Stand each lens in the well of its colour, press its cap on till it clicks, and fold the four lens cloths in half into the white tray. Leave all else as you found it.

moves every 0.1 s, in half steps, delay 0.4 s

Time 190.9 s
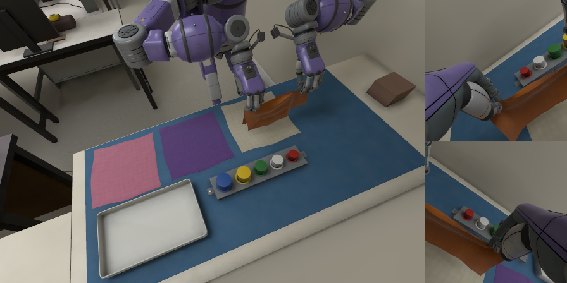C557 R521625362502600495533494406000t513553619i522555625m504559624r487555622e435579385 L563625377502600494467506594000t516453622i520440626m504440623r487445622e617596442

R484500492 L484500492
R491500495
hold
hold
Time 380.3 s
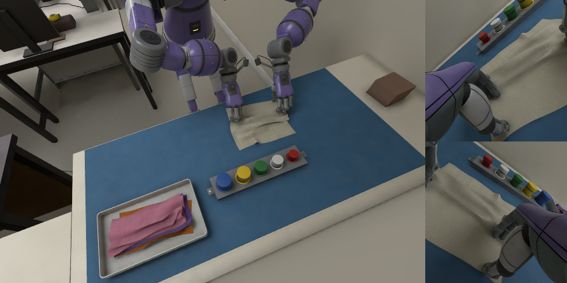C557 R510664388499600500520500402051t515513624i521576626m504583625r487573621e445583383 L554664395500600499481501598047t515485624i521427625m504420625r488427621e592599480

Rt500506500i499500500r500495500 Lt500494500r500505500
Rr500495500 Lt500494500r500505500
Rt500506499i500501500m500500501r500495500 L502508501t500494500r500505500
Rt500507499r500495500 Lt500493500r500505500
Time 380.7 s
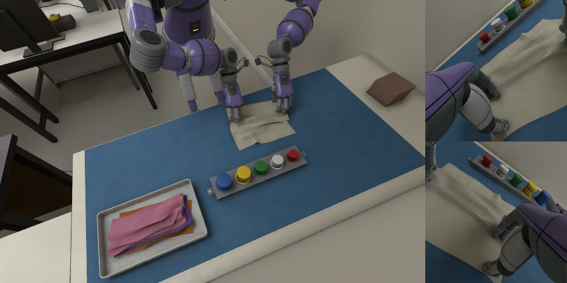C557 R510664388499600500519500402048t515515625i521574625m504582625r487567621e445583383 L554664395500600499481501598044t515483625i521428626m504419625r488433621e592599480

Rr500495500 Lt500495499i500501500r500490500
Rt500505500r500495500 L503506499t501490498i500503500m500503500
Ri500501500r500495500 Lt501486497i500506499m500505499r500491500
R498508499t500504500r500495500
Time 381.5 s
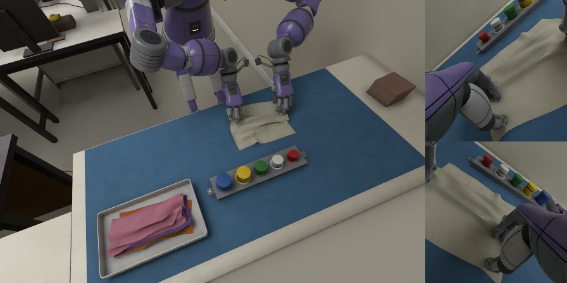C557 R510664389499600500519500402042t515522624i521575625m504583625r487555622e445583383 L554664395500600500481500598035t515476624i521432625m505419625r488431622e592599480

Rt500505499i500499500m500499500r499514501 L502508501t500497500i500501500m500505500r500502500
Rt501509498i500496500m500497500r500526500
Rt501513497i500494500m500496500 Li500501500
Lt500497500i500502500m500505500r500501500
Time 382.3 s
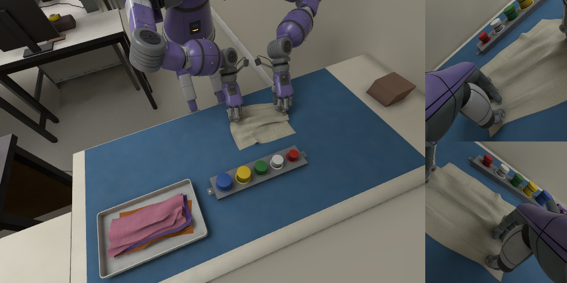C557 R510664389499600500520500402037t515526624i521573625m504583625r487566622e445583383 L554664395500600499481501598021t516466622i521438624m504422625r488433622e592599480

R498508504m500496500
Ri500499500
R498506504 Lm500503500
Rt500501500
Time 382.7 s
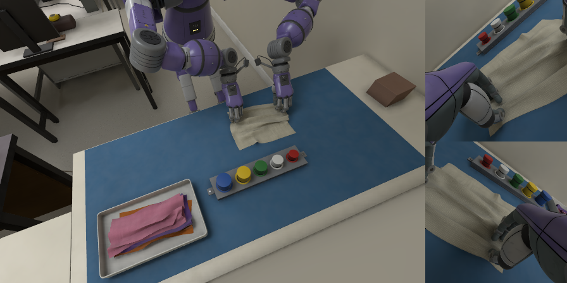C557 R510664388499600500520500402022t516537622i521568624m504581625r488572622e445583383 L554664395500600499481501598017t516464622i521440624m504423625r488435622e592599480

Lm500504500
Lt499498500
Rr500499500
Rt501507498i500496499m500493500 Lt500492497i500504499m501506499r500501500
R498506504500500500500t502516493i499490497m500490499 L503506504t501483493i500510497m501509498
Rt502519492i499488497m500489499 L503506504500500500500t502481491i499512496m501510498r500501500
Rm500490499r500499500 Lt502482492m500508498r500501500
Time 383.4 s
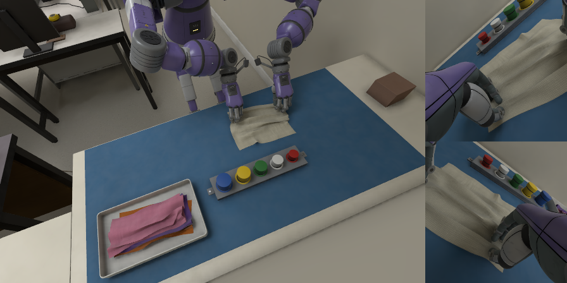C557 R510664388499600499520499402020t516539622i521567624m504581625r487571622e445583383 L554664395500600499481501598013t516462622i521441623m504426625r488436622e592599480

Ri500491498m500491498r500498500 L501506503t502482492i499512496m500506499r500502500
Rt501511495i500489497m500492498r500497500 Li500513496m500505499r500502500
Rt501512495 Lt503482491i500514495m500505499r500503500
R499506502i500488496m500496499r500498500 Lt502482492m500505499
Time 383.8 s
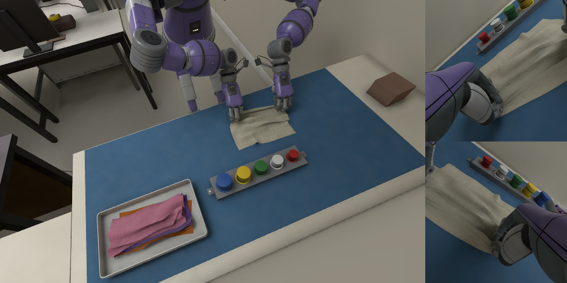C557 R510664388500600498520498402005t517549618i520562623m504576624r487570622e445583383 L554664395500600499481501598004t516457621i520443623m505432624r488437622e592599481

Rt501513494i500487496m500497500r500498500 Lt502485494i499512496r500502500
Rm500497500r500498500 Lt501488495i499511496m500503499
Ri499486496r500498500 Lt501491497i500509498m500503500r500502500
Rt501513494m500498500r500498500 Lt501496499i500507498m500501500
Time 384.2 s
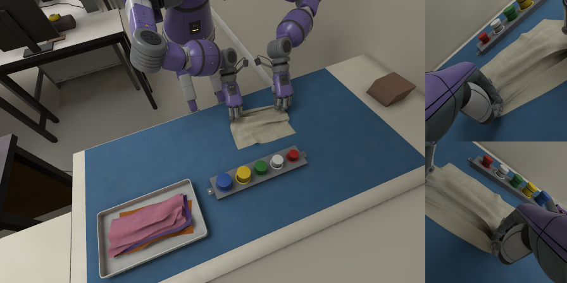C557 R510664388500600499520499402001t517550618i521563624m504568623r487567621e445583383 L554664395500600499481501598002t516456621i521443624m504434624r488439622e592599481

Ri499485495m500498500 Lt500499500i500505499
Rm500498500 Lt499500500i500504499r500501500
Ri500485495r500499500 L504506502t499502501i500503500m500500501
Rt501510495i500486496 Lt499503501i500502500m500499501
Rt501509496i500487496m500499500 Li499501500
Rt500507497i500488497 Lt500502501r500501500
Rt500506498i500489497m500501501r500499500
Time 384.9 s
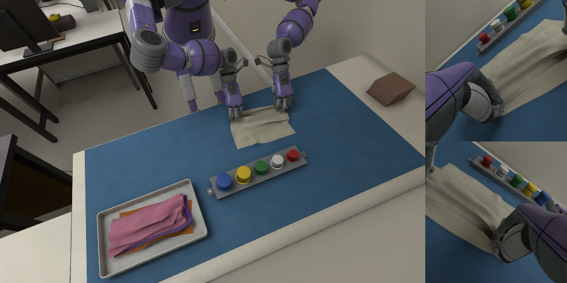C557 R510664389500600499520499402000t517551619i520563624m504565623r487564621e445583383 L554664395500600499481501598003t516458622i521444625m504435624r488442622e592599481

Rt500505498i499490497 Lt500502501i500499500
Rt500503499i499491498
Rt500501500i499493498m500502501
Rt501508497i500489497m500499500 Lt500496499i500503499m500501500
R498506499t501510496i500488496r500499500 Lt501488496i500507498m500503499
Rt501511495 Lt502481492i499511496m500506498
Rt501511495i499487496m500498500r500499500 Lt502481492r500501500
Lt502481492i499512496
Li500512495
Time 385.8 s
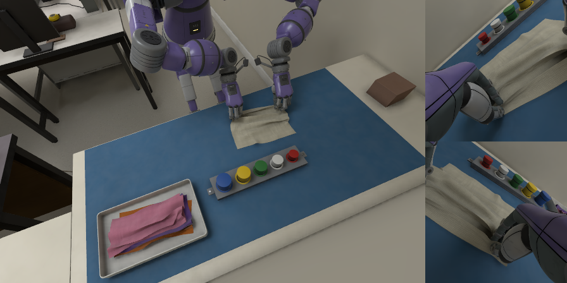C557 R510664389500600499520499402000t516549620i521562625m505565624r487562621e445583383 L554664395500600499481501598005t515460624i521445625m504435625r488443622e592599481

Rm500499499r500499500 L503508499m500504499r500501500
hold
Rt501512495 L502506501
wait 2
Ri499486495
Rm500499500 L502504501t501485494i499509497m501501500r500498500
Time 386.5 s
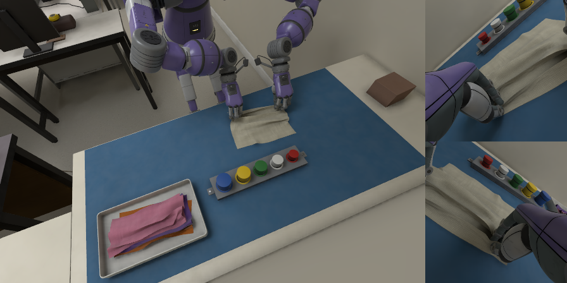C557 R510664389500600499520499402000t517549621i521562625m505563623r487560621e445583383 L554664395500600499481501598002t516459623i521446625m504438624r488445622e592599481

L502502501t500499498i499498499m500497500r499492500
L503498499t500514500i499487500m500492501r500487500
L503494495t500518501i500484500m500491501r500490500
R498506499 L502492492t500518502i500486501r500491500
L502492492t499509501i500494501
L501496494t500503500
L501498494
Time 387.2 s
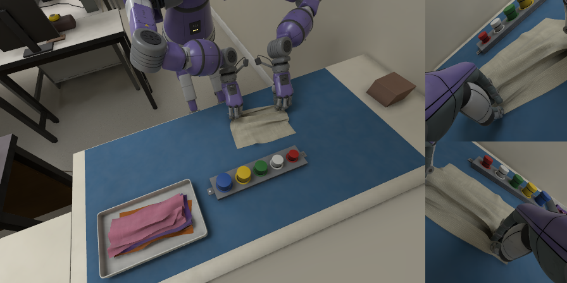C557 R510664389500600499520499402000t516550621i521562625m505563623r487560621e445583383 L554664396500600499481501598014t516465623i521439625m504433624r487435622e592599481

hold
hold
L500504500
hold
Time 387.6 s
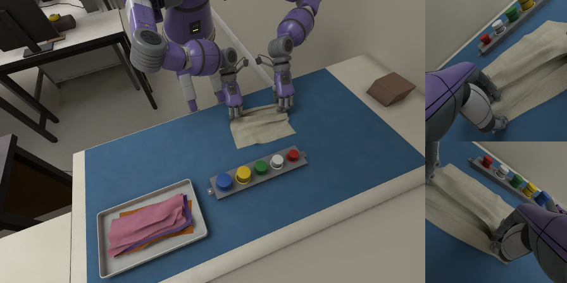C557 R510664389500600499520499402000t516550621i521562625m505563623r487560621e445583383 L554663394500600499481501598033t515477624i521429626m504429625r487429622e592599480

L500504500
hold
Lm500500501
hold
hold
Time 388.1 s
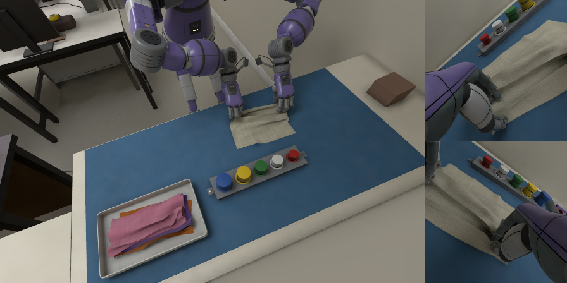C557 R510664389500600499520499402000t516550621i521562625m505563623r487560621e445583383 L554663394500600499481501598033t515477624i521429626m504429625r487429622e592599480

hold
L501502498
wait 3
L499502497500500496500
L497504496502500492500
L496506495503500490500
L497506496
Lm500499500
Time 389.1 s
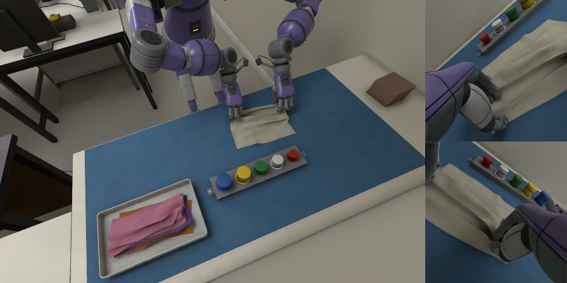C557 R510664389500600499520499402000t516550621i521562625m505563623r487560621e445583383 L554663394500600499481501598033t515478624i521429626m504429626r487429622e592599480

L500506500m500498500
hold
hold
Lm500497501
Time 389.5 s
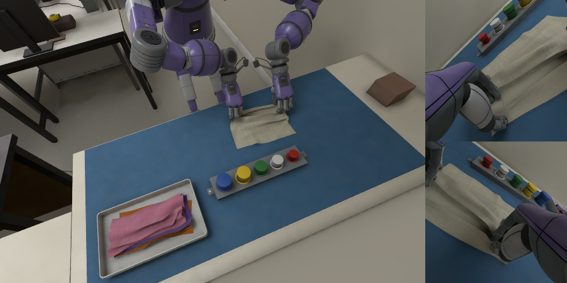C557 R510664389500600499520499402000t516550621i521562625m505563623r487560621e445583383 L554664393505600500481501598032t515478624i521429626m504431625r487429622e591600477

hold
Li500500499
hold
Lm500496502
Lt500496500i500503500m500503501r500505500
L500506500i500503501
Lm500504501r500505500
Lt500497500i500504500m500504500r500505500
Lt500496500i500505500m500505500r500505500
Li500506500m500505500r500505500
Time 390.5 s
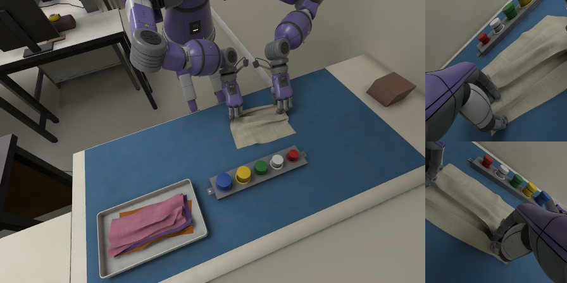C557 R510664389500600499520499402000t516550621i521562625m505563623r487560621e445583383 L554664393506600500481501598029t515476624i521432625m504432625r487431622e591600477

Lt500495500i500506500m500505500r500505500
L501508503t500496500i500502499m500505500r500505500
Lt500496500m500505500r500505500
Lt500496500m500505500r500506500
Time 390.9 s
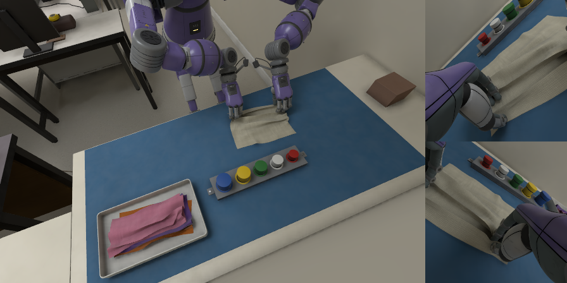C557 R510664389500600499520499402000t516550621i521562625m505563623r487560621e445583383 L554664393506600500481501598024t515474624i521433626m504437625r487438622e591600477

Lt500495500m500505500r500506500
L502506501t500495500i500501500m500505500r500506500
Lt500494500m500505500r500506500
Lt500494500m500505500
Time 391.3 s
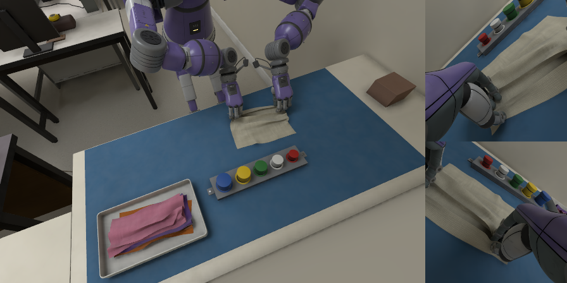C557 R510664389500600499520499402000t516550621i521562625m505563623r487560621e445583383 L554664393505600500481502598016t515469624i521434626m504443625r487444622e591600477

Lt500497499i500501500r500501500
L503506499t501488496i500507498m500503498r500497500
Lt502479493i500512497m500505497r500497500
Lt502474490i499514496m501506497
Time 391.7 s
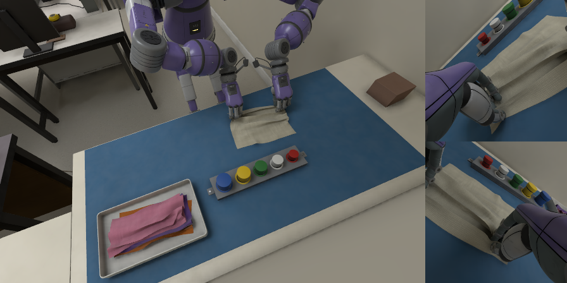C557 R510664389500600499520499402000t516550621i521562625m505563623r487560621e445583383 L554664393505600500481501598011t515467625i521435626m504448626r487450622e591600477

hold
hold
Lr500501500
L498506499
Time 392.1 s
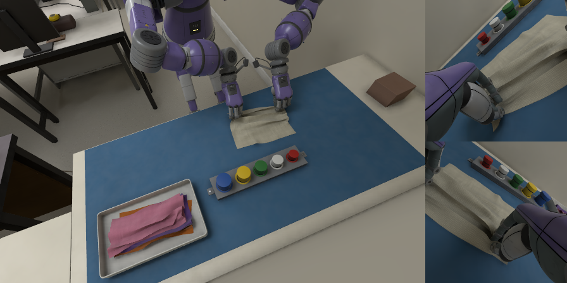C557 R510664389500600499520499402000t516550621i521562625m505563623r487560621e445583383 L554664394505600500481501598001t516462624i521441624m504452625r487450622e591600477

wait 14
R498500499 L500502500
R498496499 L500498500
R499490497 L499490497
R500482500r500499500 L500482500m500507496
R500476500 L500474500
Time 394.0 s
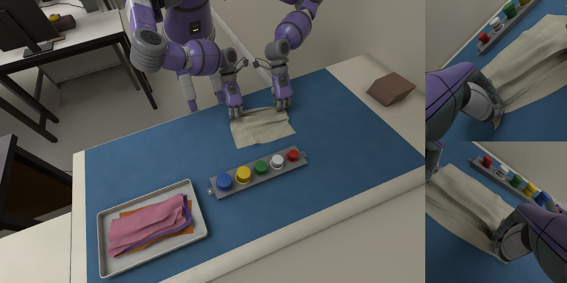C557 R510664389500600499520499402000t516550621i521562625m505563623r487560621e445583383 L554664393506600500481501598000t517458623i520444624m505451625r487450622e591600477

R500472500 L500472500
R500474500 L501474498
R500480500 L500480500
R500486500 L500486500
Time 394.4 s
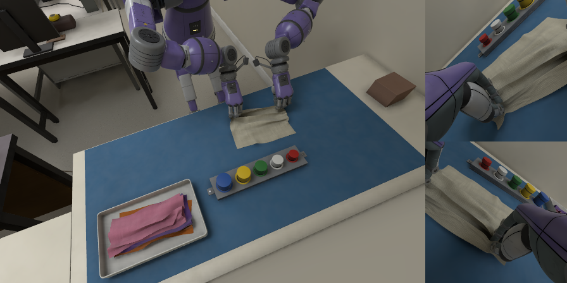C557 R510662389499600499520499402000t516550621i521562625m505563623r487560621e445582383 L554662393505600500481501598000t517458623i520444624m505451625r487450622e591600477

R500490500 L500490500
hold
hold
hold
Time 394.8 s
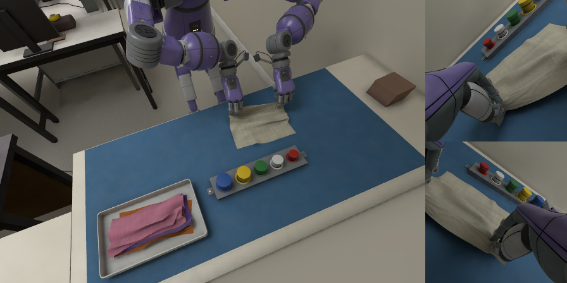C557 R510657389499600499520499402000t516550621i521562625m505563623r487559621e444578382 L554657393505600500481501598000t517458623i520443624m505451625r487450622e592598478

hold
R500500500 Lt500482492
R500498500 L500498500
R501494498 L501494498
R500488496 L501488498500498500500i500508497
R501484494498500499500 L500482496
R502478492 L501476494
R504470488498498499500 L501472494497500501500
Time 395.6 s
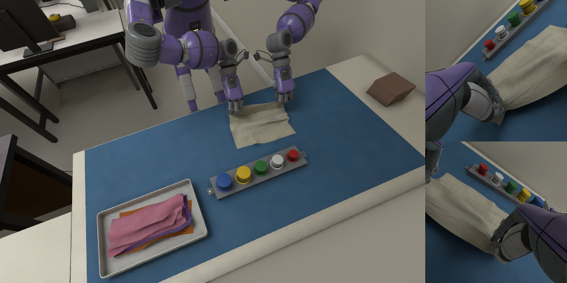C557 R510656389499600499520499402000t516550621i521562625m505563623r487559621e444578382 L554656393505600500481501598000t517457623i520443624m505451625r487450622e592597478

R505464487 L501466494497498501500
R503460486498498499500 L502458492
R504456484498498499500 L501454489498498499500
R504456484498498499500 L501454489498498499500
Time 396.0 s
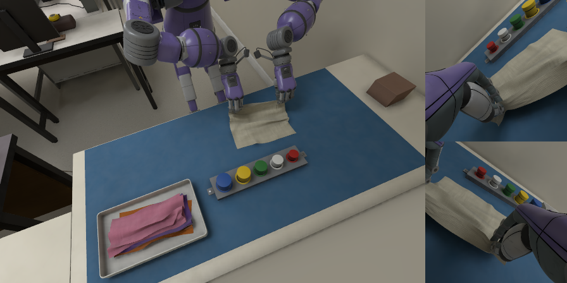C557 R510653388500600499520499402000t516550621i521562625m505563623r487559621e443576382 L554653393505600500480501598000t518457623i521443624m505451625r487450622e592596477

R504454484 L500454491497498501500e504480493
R502452483498498499500 L502454492497498501500e504478493
R503454481 L501454494
R503454481497498501500 L501454494498498499500
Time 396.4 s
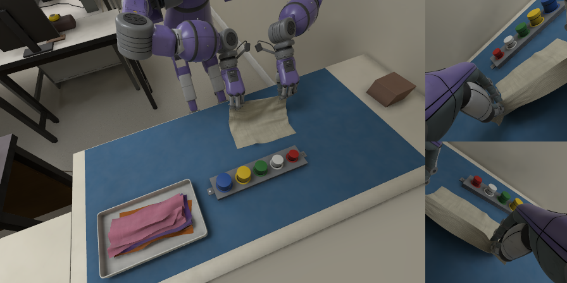C557 R511644384500600497521497402000t516550621i521562625m505563623r487559621e441570382 L555644391505600499479502598000t518457623i521443624m505451625r487450622e593594476

R505454482497498501500 L499454493497498501500
R503454481 L500452491497498501500
R502454483498498499500 L499454493498498499500
R502454483498496499500 L499454493498498499500
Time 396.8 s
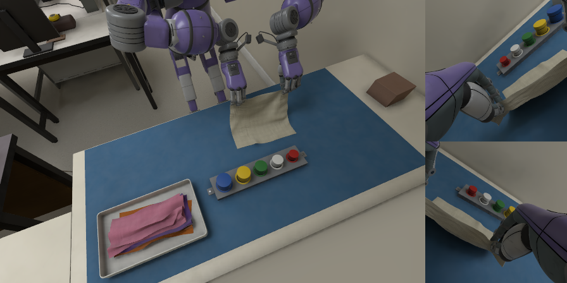C557 R512635381501600496522496403000t516550621i521562625m505563623r487559621e438565382 L555635389505600497478504597000t518457623i521443624m505451625r487450622e593590475

R503456486498496499500 L500456496497498501500
R502452483 L500454496497496501500
R499454484498498499500 L496454495
R495450484 L489450495498498499500e497476480
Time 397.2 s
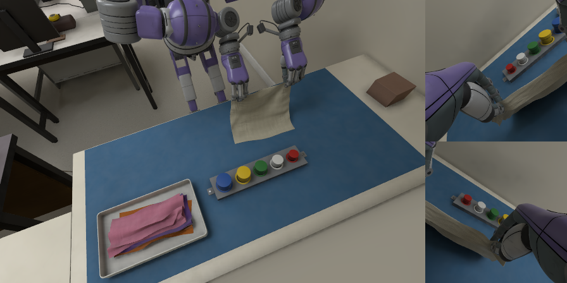C557 R512625377501600495524494403000t516550621i521562625m505563623r487559621e436559383 L555625387505600495476506597000t518457623i521443624m505451625r487450622e593587473

R488450485498498499500 L485450495498498499500
R481450484496498500500 L479450494497498501500
R478460486 L474458494497498501500
R475470487498498499500 L472470493
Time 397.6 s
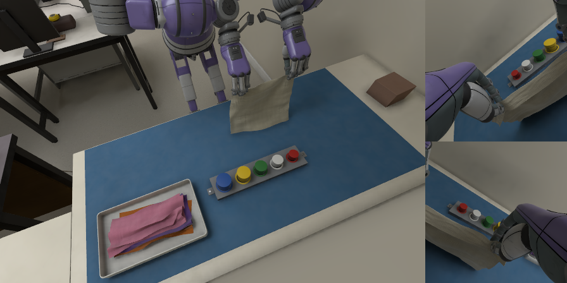C557 R513615374502600493526493404000t516550621i521562625m505563623r487559621e433555383 L554615386505600494474507596000t518457623i521443624m505451625r487450622e593584471

R472480488e463484506 L470480493498498499500
R465486489498498499500e457490505 L463486493497498501500
R458488490497498501500 L455488491497498501500
R452490489497498501500 L452490489498498499500
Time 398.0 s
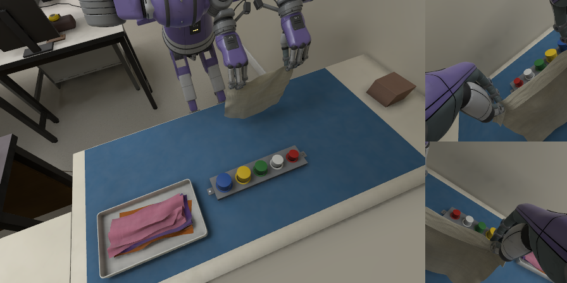C557 R509606371502600491527491404000t516550621i521562625m505563623r487559621e427550385 L550606385505600492473509596000t518457623i521443624m505451625r487450622e592580466

R447492489498498499500 L448492487498498499500
R447494489498498499500 L447494489497498501500
R447496489 L447496489497498501500
R450498488500498500500 L450498488498498499500e472492454
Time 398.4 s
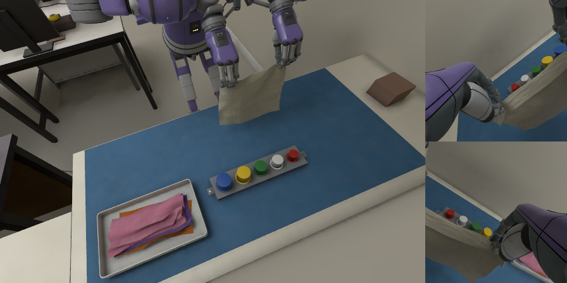C557 R502602368503599490528490405000t516550621i521562625m505563623r487559621e419548386 L543602384505599490472511595000t518457623i521443624m505451625r487450622e589579459

R452500489498496499500 L453500487498498499500e474490460
R453500487 L453500487497498501500
R453498487497498501500 L453500487497498501500
R453500487 L453500487497498501500
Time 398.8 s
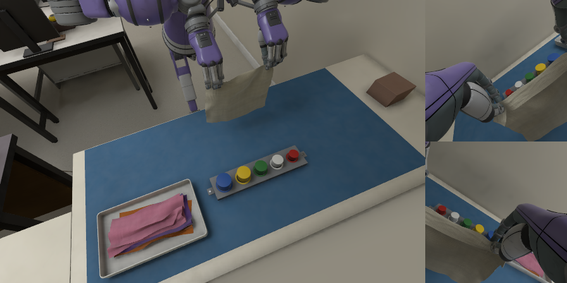C557 R492601366503599489530488405000t516550621i521562625m505563623r487559621e407550388 L532601381505599489470512595000t518457623i521443624m505451625r487450622e584579449

R455500486498498499500 L454500488
R462500487 L461500489498498499500
R465500489 L465500489498498499500
R473500491e472504515 L473500491e480488481
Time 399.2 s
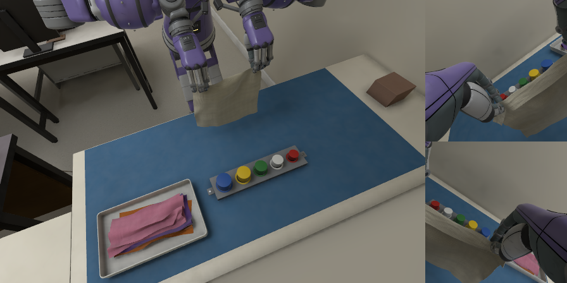C557 R482601364504599488532487406000t516550621i521562625m505563623r487559621e396552391 L522601379505599487469514594000t518457623i521443624m505451625r487450622e578577440

R479500494497498501500e477498515 L479500492497500501500e488478489
R487498495e484502510 L487500495e492482494
R490500497e490504506 L492500498e495488497
Le496492498
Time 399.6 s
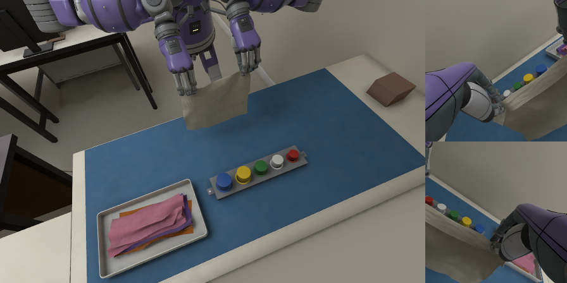C557 R473601361504599487532486406000t516550621i521562625m505563623r487559621e387555395 L514601376506599486467515593000t518457623i521443624m505451625r487450622e571577433

hold
L500500500
hold
hold
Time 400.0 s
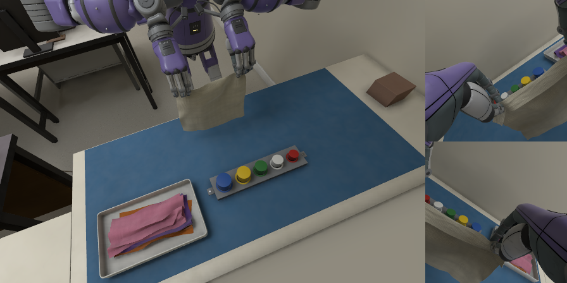C557 R470601360504599486533485407000t516550621i521562625m505563623r487559621e383556397 L510601375505599485467516593000t518457623i521443624m505451625r487450622e569574432

hold
hold
hold
hold
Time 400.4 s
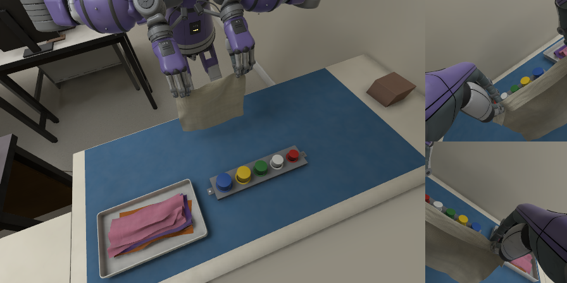C557 R470601360504599486533485407000t516550621i521562625m505563623r487559621e383556397 L510601375505599485467516593000t518457623i521443624m505451625r487450622e569573432

hold
hold
hold
hold
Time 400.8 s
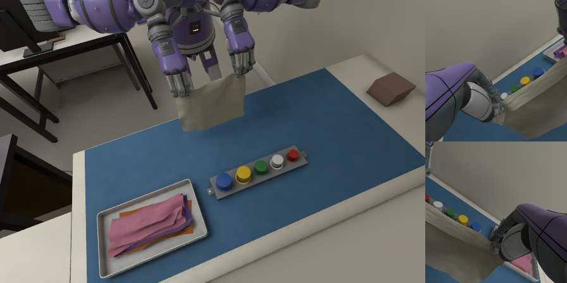C557 R470601360504599486533485407000t516550621i521562625m505563623r487559621e383556397 L510601375505599485467516593000t518457623i521443624m505451625r487450622e569573432

B501499500
B501496500
B502491500
B503487500
B505483500
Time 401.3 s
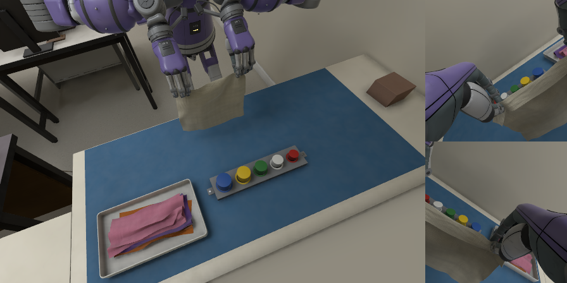C557 R470601360504599486533485407000t516550621i521562625m505563623r487559621e383556397 L510601375505599485467516593000t518457623i521443624m505451625r487450622e569573432

B506479500
B507476500
R498500499 B507473500
B508470500
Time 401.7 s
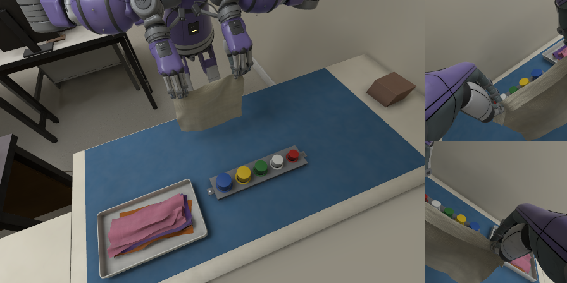C557 R468601359504599486533485407000t516550621i521562625m505563623r487559621e381556395 L509601374505599485467516593000t518457623i521443624m505451625r487450622e566573430

B509467500
B510465500
B510463500
B510461500
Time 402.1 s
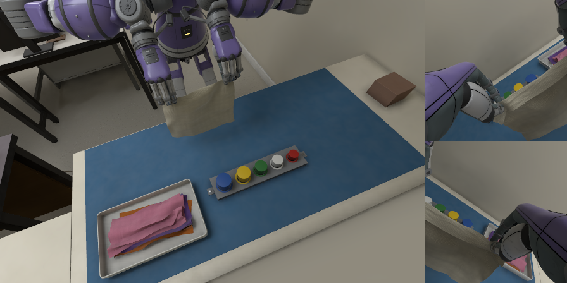C557 R459601352504599486533485407000t516550621i521562625m505563623r487559621e373556389 L500601368505599485467516593000t518457623i521443624m505451625r487450622e558573424

B511460500
B511459500
B511459500
B511460500
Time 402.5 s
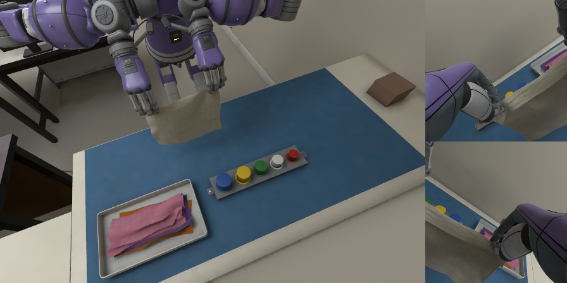C557 R447601344504599486533485407000t516550621i521562625m505563623r487559621e361556381 L487601359505599485467516593000t518457623i521443624m505451625r487450622e546573416

L501500503500498500500 B511460500
L500500500 B510462500
B510463500
B509466500
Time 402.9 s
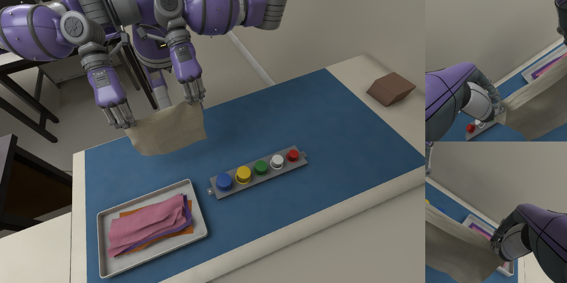C557 R432601334504599486533485407000t516550621i521562625m505563623r487559621e346556371 L473601349505599485467516593000t518457623i521443624m505451625r487450622e532573406

B509468500
B508471500
B507473500
B506476500
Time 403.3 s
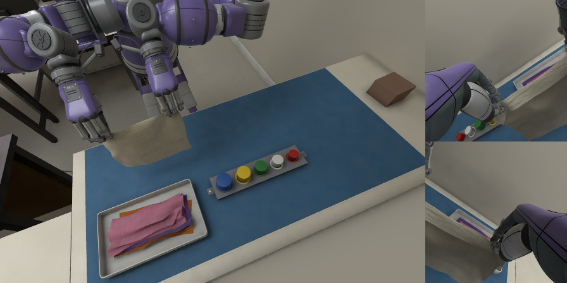C557 R419601325504599486533485407000t516550621i521562625m505563623r487559621e333556362 L459601340505599485467516593000t518457623i521443624m505451625r487450622e518573396

B505480500
B505484500
B504488500
B502492500
